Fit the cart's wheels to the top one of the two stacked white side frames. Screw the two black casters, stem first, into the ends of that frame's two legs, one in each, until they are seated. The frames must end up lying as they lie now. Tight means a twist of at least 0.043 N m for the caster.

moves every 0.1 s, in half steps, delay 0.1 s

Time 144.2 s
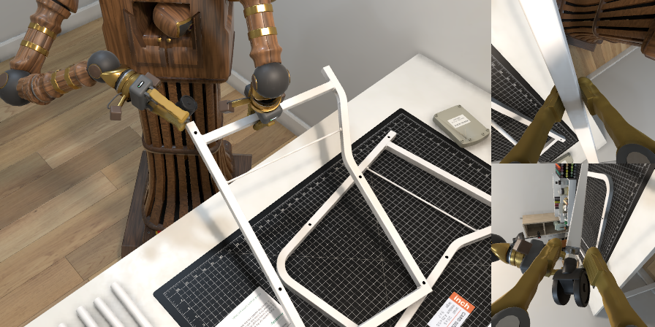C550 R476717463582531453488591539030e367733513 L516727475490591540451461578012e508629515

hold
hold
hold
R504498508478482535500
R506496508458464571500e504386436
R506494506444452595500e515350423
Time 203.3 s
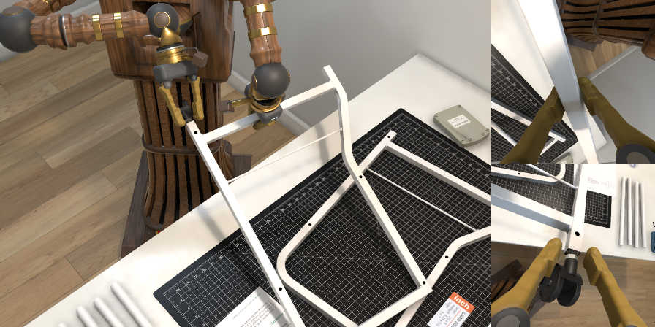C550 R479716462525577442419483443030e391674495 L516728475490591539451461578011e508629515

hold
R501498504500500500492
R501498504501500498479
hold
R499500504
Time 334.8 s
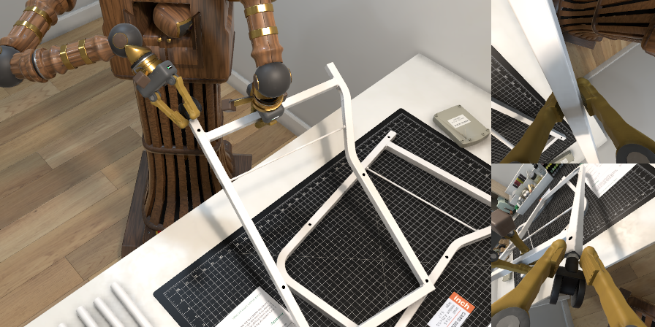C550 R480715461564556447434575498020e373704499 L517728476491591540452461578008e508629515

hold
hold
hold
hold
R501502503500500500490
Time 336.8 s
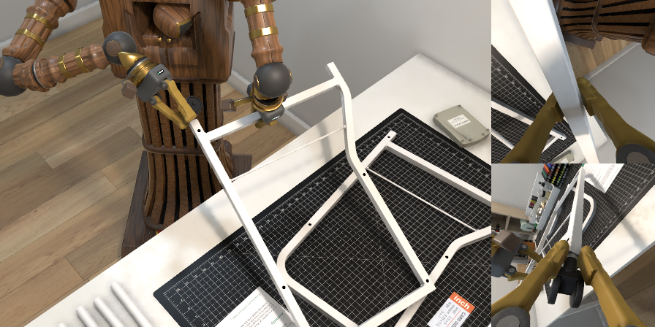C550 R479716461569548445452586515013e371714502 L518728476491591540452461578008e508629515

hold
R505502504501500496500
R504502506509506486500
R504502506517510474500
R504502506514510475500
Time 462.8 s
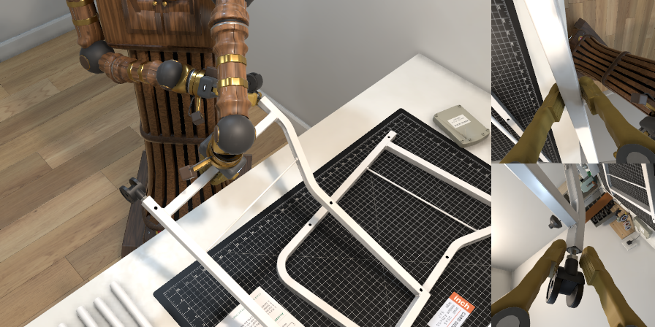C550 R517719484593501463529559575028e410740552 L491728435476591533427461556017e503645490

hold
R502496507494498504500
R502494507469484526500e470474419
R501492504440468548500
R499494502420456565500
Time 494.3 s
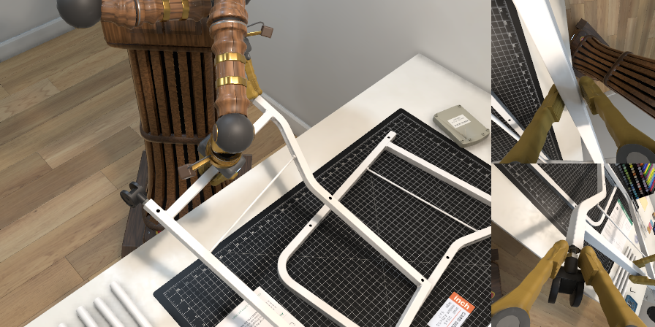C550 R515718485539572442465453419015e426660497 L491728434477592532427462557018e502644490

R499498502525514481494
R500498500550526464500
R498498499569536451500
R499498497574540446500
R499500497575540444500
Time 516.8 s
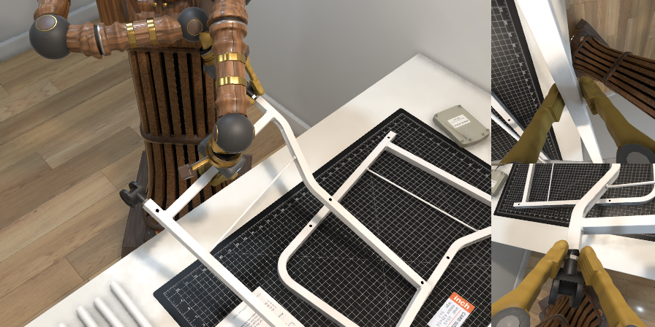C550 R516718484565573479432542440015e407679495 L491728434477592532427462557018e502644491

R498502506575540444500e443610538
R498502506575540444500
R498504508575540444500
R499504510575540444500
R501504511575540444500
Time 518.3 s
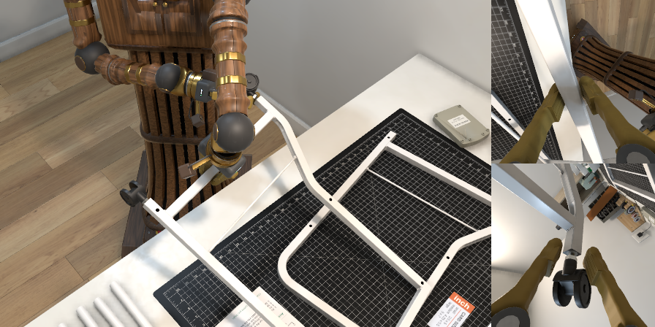C550 R515721484592497461536546581030e406741553 L491727434477592531427462557018e502644491

hold
hold
hold
hold
R504494508
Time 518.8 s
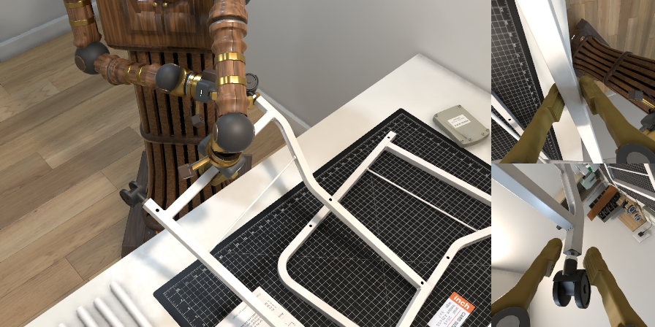C550 R515721484592497461536547581030e406741552 L491727434477592531427462557018e502644491

hold
R502494507
hold
hold
R500494506469484524500
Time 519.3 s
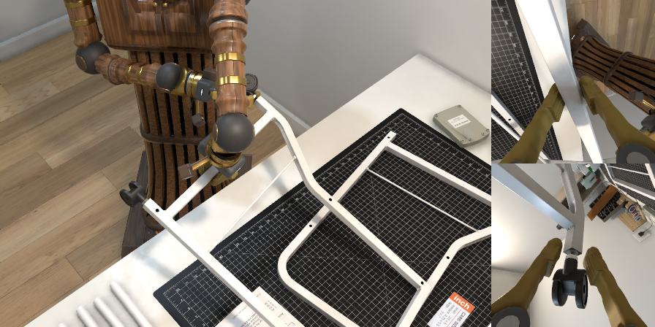C550 R515720484592497461536547581030e407741553 L491727434477592531427462557018e502644491

R500492506437468547500
R497492503414456565500
R497496501408452569500e433376306
R499496504408450571500
R501494504406450570500
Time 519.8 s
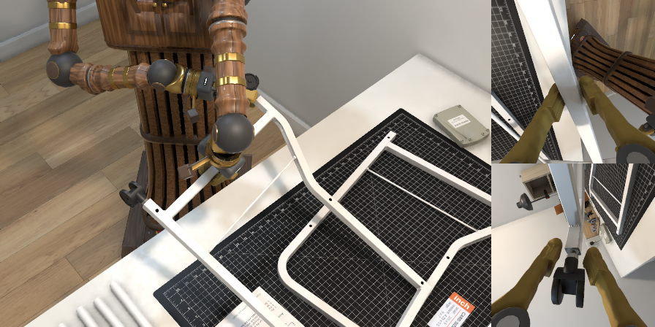C550 R515719484597519482492587549030e396729527 L491728434477592532427462557018e502644491

R499494504406450570500
R501494504408452569500
R500494506418456564500e535372425
R502494507430462555500
R502496507443470545500
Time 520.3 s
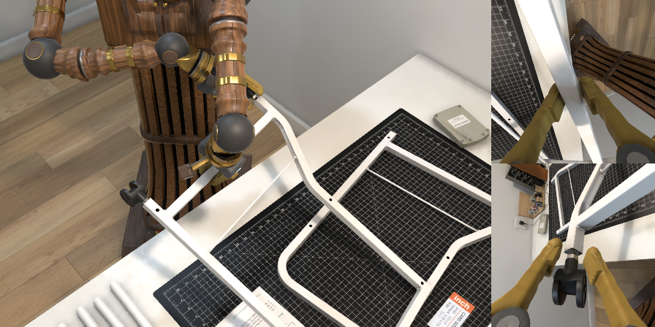C550 R516718484581557488442577476030e396699501 L491728434477592532427462557018e502644491

R502498507452476537500
R501498509452474539500
R501498509443470545500
R502496507433464552500
R502498507428462552500
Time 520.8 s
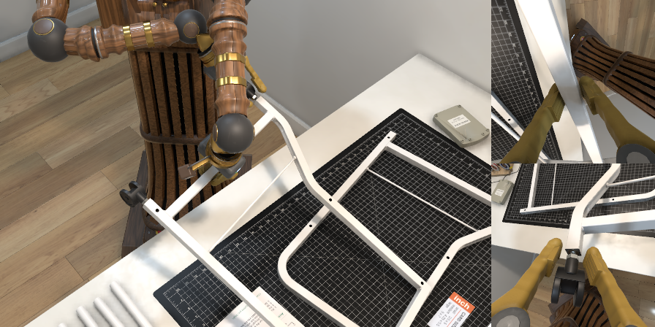C550 R516718484563574476433537436030e406681495 L491728434477592532427462557018e502644491

R502498507444470543500
R500498506464482528500
R498498506480490517500
R498498506486494512500
R500500506486494510500
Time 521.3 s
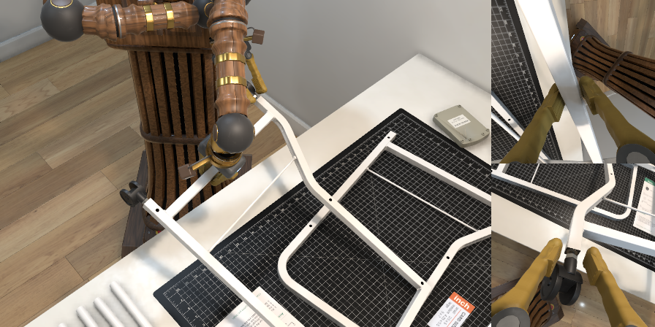C550 R516718485549577459442494419030e417666495 L491728434477592532427462557018e502644491

R503500505486494510500
R501500504486492512500
R500498506478488516500
R500500506459478531500
R501500509442470542500
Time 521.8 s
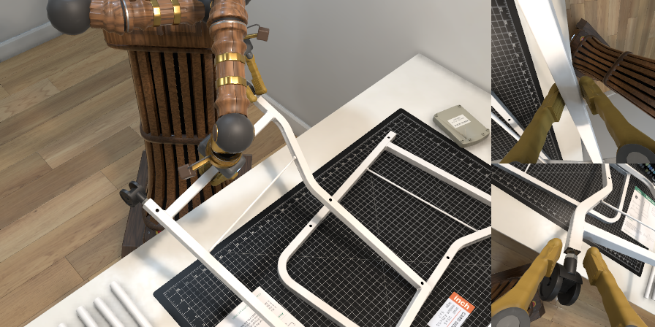C550 R516718485545576453449478417030e420663495 L491728434477592532427462557018e502644491

R502498507452474537500
hold
R499498504492496506500
hold
hold
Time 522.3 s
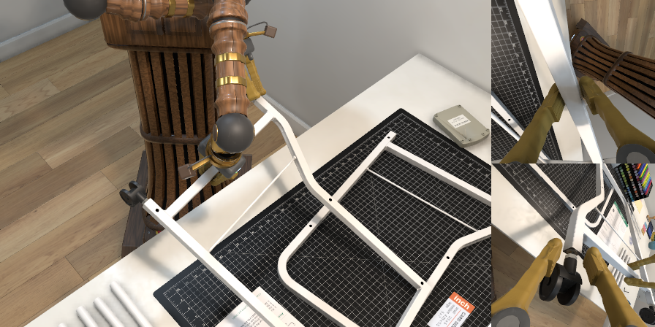C550 R517718485538570440467449420030e429656498 L491728434477592532427462557018e502644491

hold
hold
hold
R499500502500502500492
R499502502500502500480
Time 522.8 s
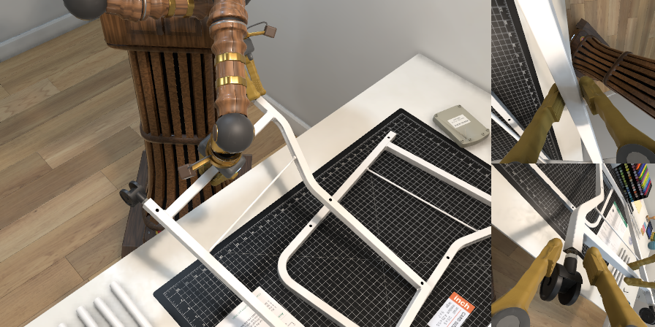C550 R517718485538570440467449420030e429656498 L491728434477592532427462557018e502644491

hold
R496500499499502502500
hold
R499500502505502497500
R497498501525514481494
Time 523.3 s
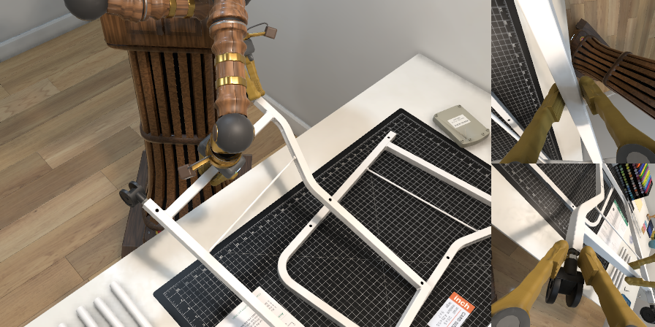C550 R517718485538570440466450420015e429656498 L491728434477592532427462557018e502644491

R498498499550526462500
R497500497569536449500e412580474
R497500497575540444500
R496500499575540442500
R498500499575540442500
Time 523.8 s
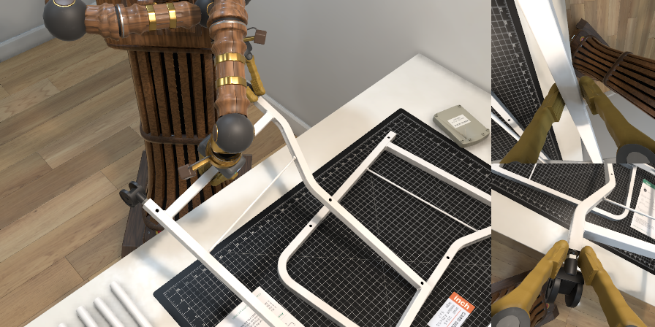C550 R516718484553578465438507422015e414670494 L491728434477592532427462557018e502644491

R497502501575542442500
R497502501575542442500
R497502503575542442500
R497502503577540443504
R498504506577540443500e453612548
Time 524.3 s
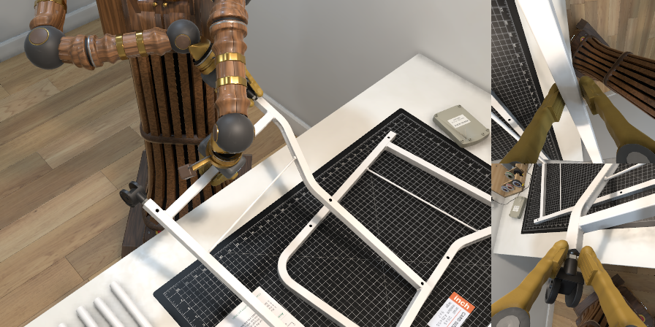C550 R516719483575565486436566461015e402688497 L491728434477592531427462557018e502644491

R498504508577540443500
R499504508575540442500
R499504510575540442500
R501504511575540442500 L503500522
R502504513577540443500
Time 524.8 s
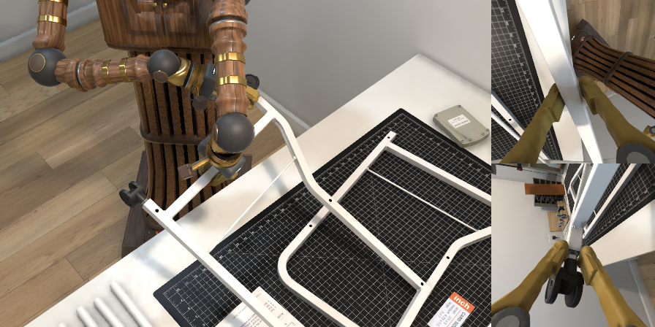C550 R515719483594533489470592525015e393713510 L491727434477592531427463557018e502644491

R502502513577540443500
R503502511577538443500e541588620
R503502511576538441500e557578630
R503502511572538446515e568560629
R501500509550528462500e551532584
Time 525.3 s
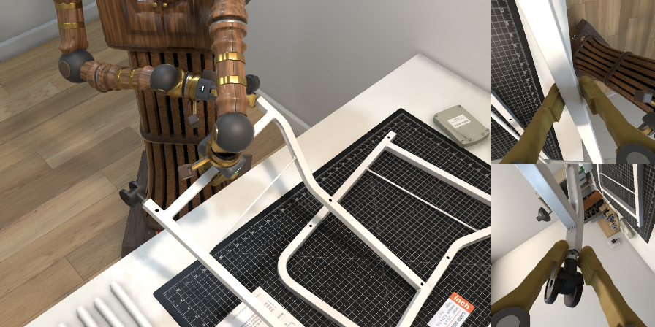C550 R515720484595502469522563574014e399736538 L491727434477592531427463558018e502644491

Re526508529
R501498504508504494500
hold
hold
hold
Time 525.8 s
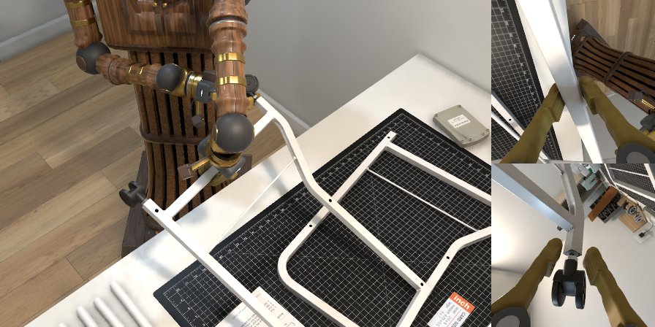C550 R515721484592497461536546581030e407741553 L491727434477592531427462557018e502644491

L503502522
R500496506
R501494509482490511500
R501490509451474535500
R498488508425460556500
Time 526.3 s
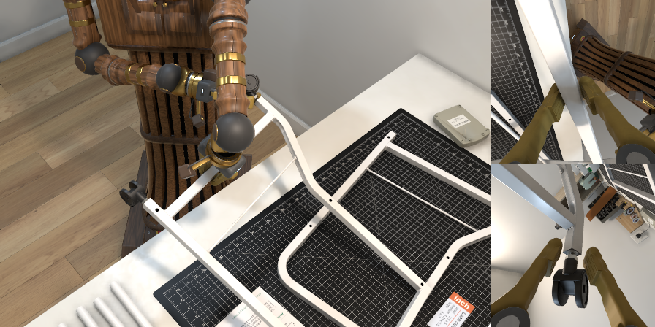C550 R516721484593498464532552579030e406741552 L491728434477592531427462557018e502644491

R496490505413454567500
R499494504408452569500e447364315
R499494504408450571500
R499494504408450571500
R499494504408450571500e516348385
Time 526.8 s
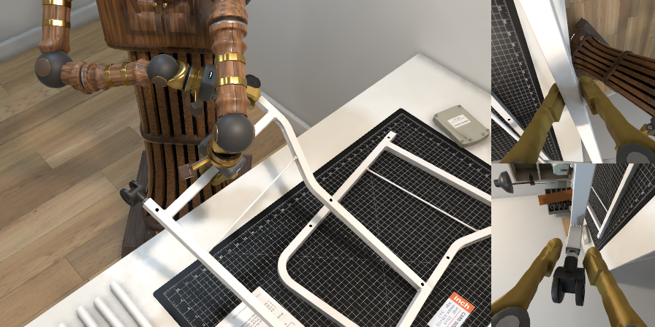C550 R516719484593535489467592520030e393714511 L491728435477592532427462557018e502644491

R500494506413454567500
R502494507424458559500
R502496507436466549500
R500496506450472538500
R502498507452476537500
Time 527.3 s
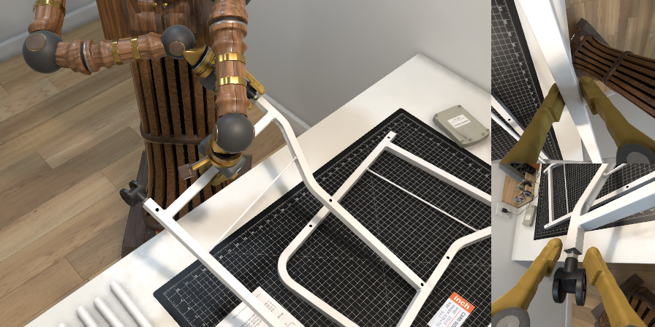C550 R516718484576564486437567462030e399692498 L491728434477592532427462557018e502644491

R502498507446472543500
R503498509435466551500
R503498509428462554500
R502498507436466549500
R500498506455476536500
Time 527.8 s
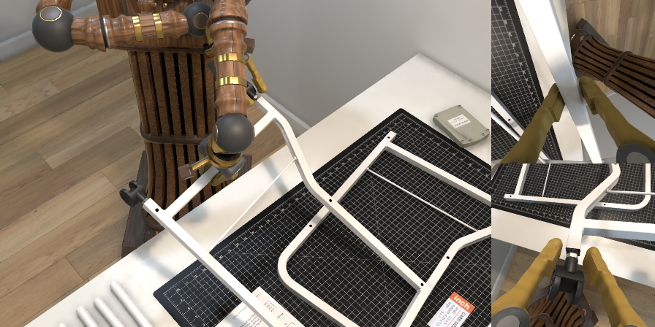C550 R516718484556576469436516425030e410673494 L491728434477592532427462557018e502644491

R499498504472486522500 L503498518
R499498504483492513500
R501498504486494510500e502500501
R500498506489494509500
R500500506486494510500
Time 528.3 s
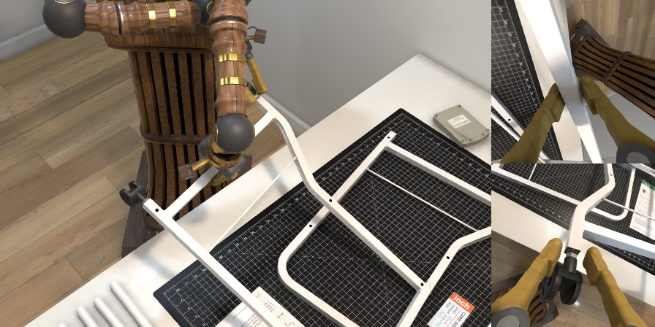C550 R516718484548577458444490418030e419665495 L491728434477592532427462557018e502644490

R500500506483492513500
R500500506469484524500
R502500507447472540500
R502498507444470543500
R502498507
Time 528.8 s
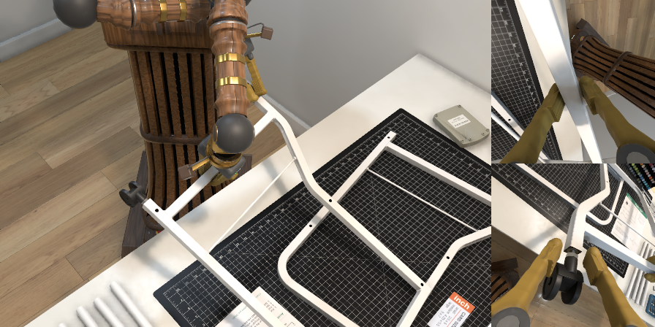C550 R517718485540573445458461418030e424660496 L491728434477592532427462557018e502644490

R501498504486494512500
hold
R499498504
hold
hold
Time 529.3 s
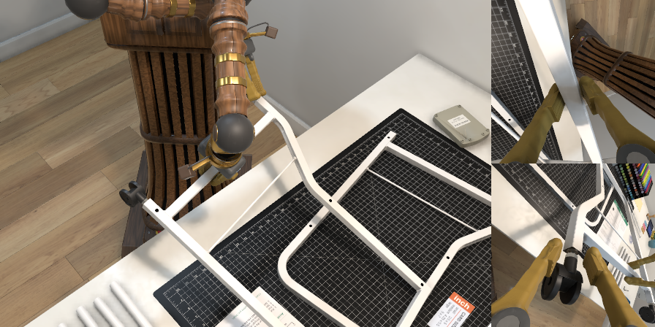C550 R517718485537570439466449421030e430656499 L491728434477592532427462557018e502644490

hold
R498502506
hold
hold
R499500504
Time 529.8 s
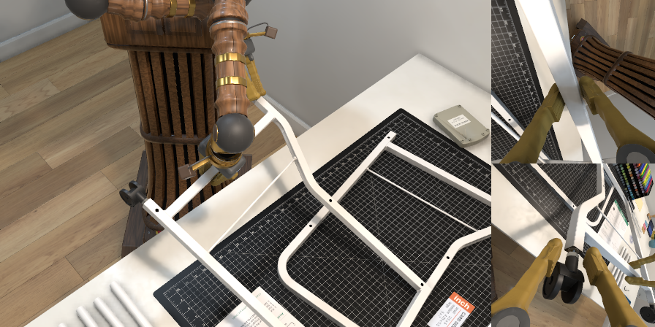C550 R517718485537571439466449421030e430656499 L491728434477592532427462557018e502644490

hold
hold
hold
R502498501503502497492
R503498499506504494480
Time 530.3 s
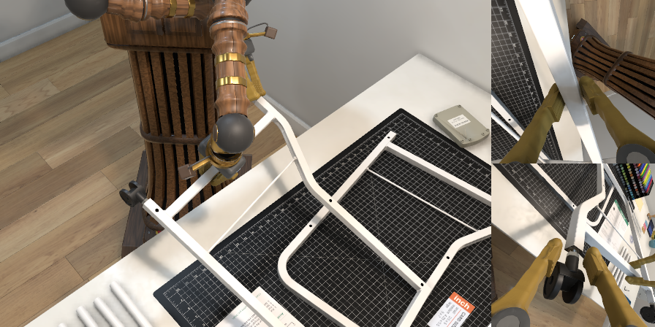C550 R517719485537571440466449420029e430656499 L491728434477592532427462557018e502644490

R501498498506504494500
R499498497
hold
R499498502503502497500
R499498502525512481500
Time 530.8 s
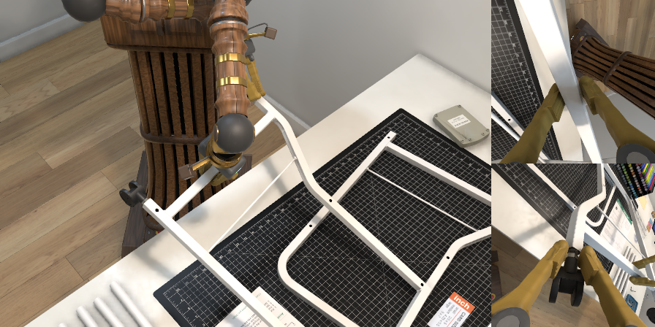C550 R517719485538571441463453419015e429657498 L491728434477592532427462557018e502644490

R498498499550526462494
R499498497567536448500
R497498497573538444500
R499498497573540444500
R496498499573540444500
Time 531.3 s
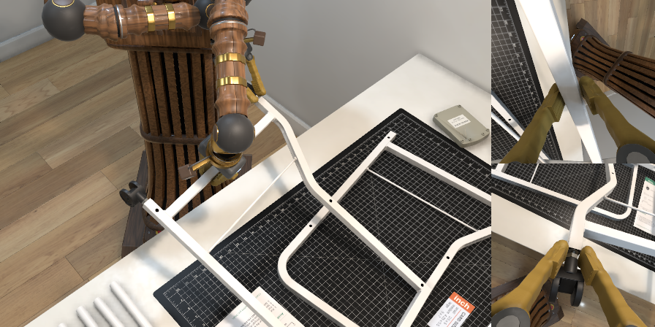C550 R517718484552577463439504421015e417667495 L491728434477592532427462557018e502644490

R496500499573540442500
R496500501573540442500
R497502501575540442500e438612530
R497502503575540444500
R497504503575540444500
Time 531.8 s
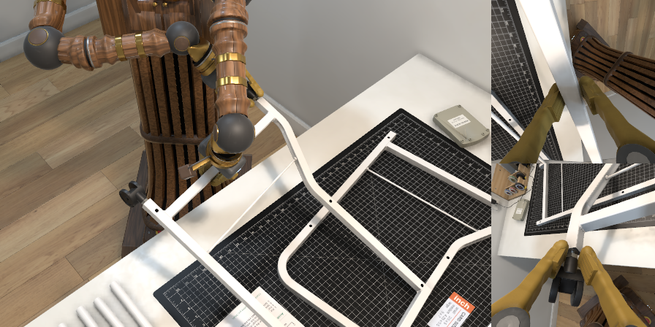C550 R516719483576563486437568463015e401688497 L491727434477592531427462557018e502644490

R496504505573540444500
R498504506575540444500
R499504508574540446500
R501504509574538446500e499602586
R501504509573538444500e511600596
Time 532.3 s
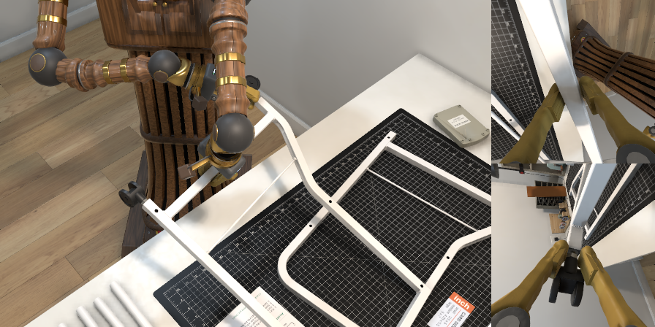C550 R516719483594532487472592526015e393713510 L491727434477592531427463558018e502644490

R501504511575540444500
R501502509575540444500
R503502509575540444500
R501502509570536447515
R500502506548526463500
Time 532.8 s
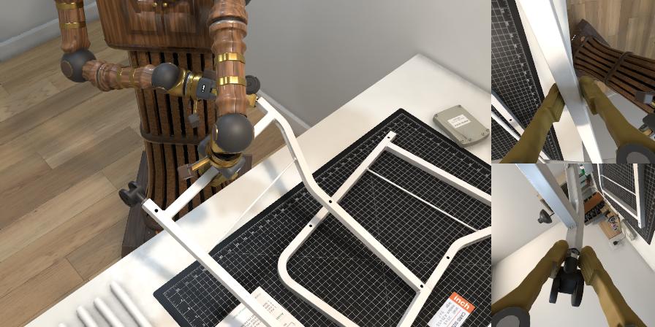C550 R516720484594503467524563574015e400736540 L491727434477592531427462558018e502644491

R500500506
hold
hold
hold
hold
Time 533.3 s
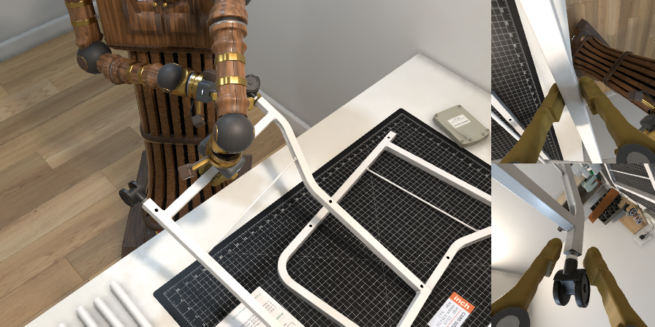C550 R515721483591497459537547580030e407741553 L491727434477592531427462558018e502644490

L503502522
hold
R502494507
hold
R502494507
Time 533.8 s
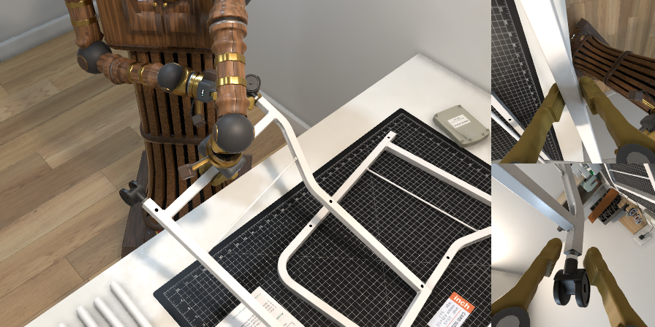C550 R516721484591497459537547580030e408741553 L491728434477592532428462558018e502644491

hold
hold
R500494506470482522500
R499494508439464545500
R497494503416454563500
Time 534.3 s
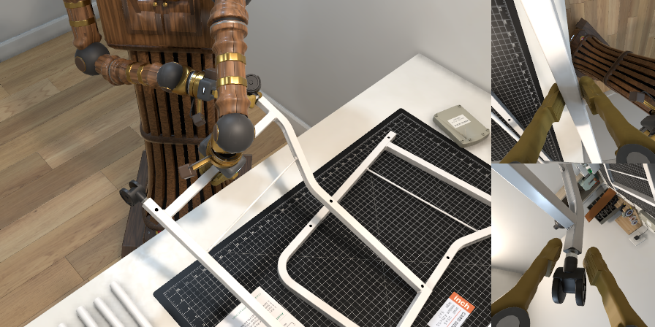C550 R516720484594500465529557577030e406740551 L491728434477592531428462558018e502644490

R495496503410452570500e430370301
R499496504410450572500
R501494504410450572500
R499494504410450572500e505344373
R499494504410452570500
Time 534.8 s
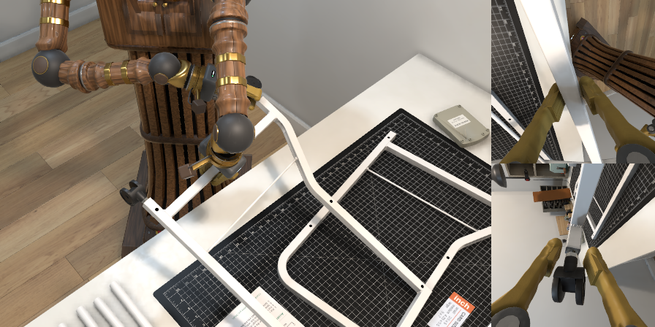C550 R516719483593535488468592522030e393716513 L491728434477592532428462558018e502644491

R500494506418456564500
R502496507430462555500
R500496506444470543500
R500498506452474537500
R502498507449474540500
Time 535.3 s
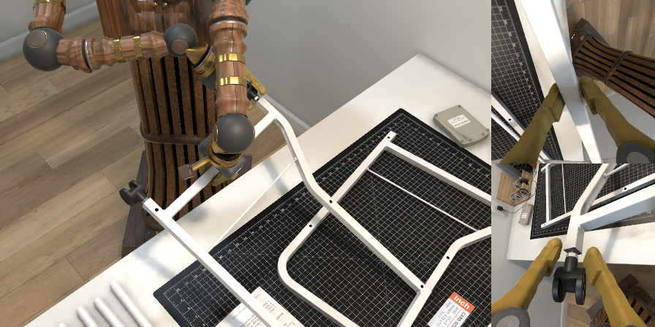C550 R516718483575565485435565460030e400689497 L491728434477592532427462558018e502644490

R504496508438468547500
R503496509430464555500
R501498509427462556500 L502498520
R502498507443470545500
R500498506463482530500
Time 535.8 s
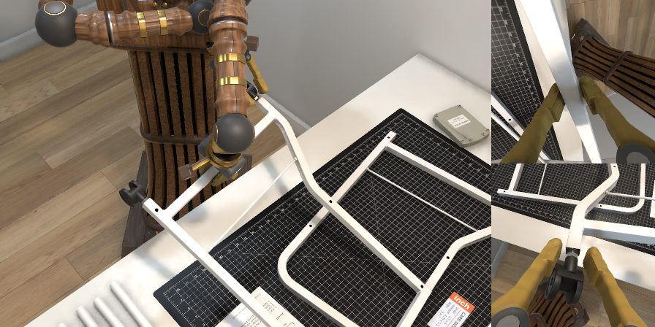C550 R517718484553577465436510423030e413670494 L491728434477592532427462557018e502644490

R499498504480490517500
R498498506486494510500
R500498506489494509500
R500500506489494509500
R500500506486492510500
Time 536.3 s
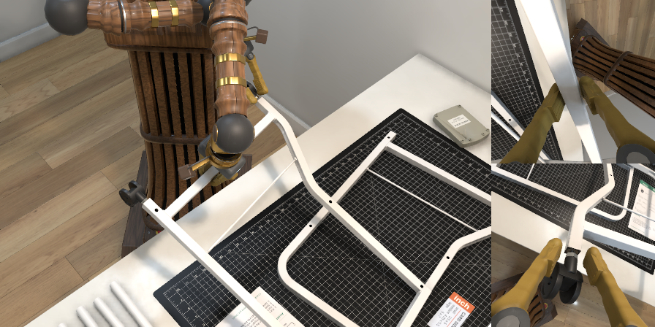C550 R517718484547577457443489419030e419663495 L491728434477592532427462557018e502644490

R500500506481490515500
R500498506464480528500
R502500507450474538500
R502498507458478533500
hold
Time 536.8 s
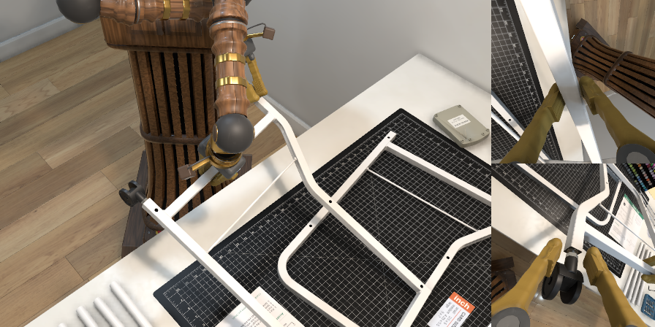C550 R517718485539573444459460418030e426657497 L491728434477592532427462557018e502644490

hold
hold
hold
hold
hold
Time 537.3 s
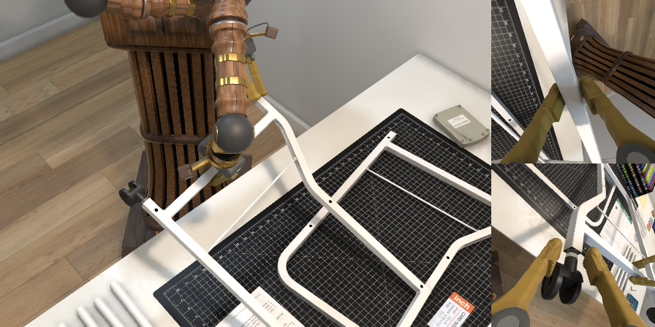C550 R517718485538572441463454420030e429655499 L491728434477592532427462557018e502644490

R499500504
R499502504
hold
R499500504
hold
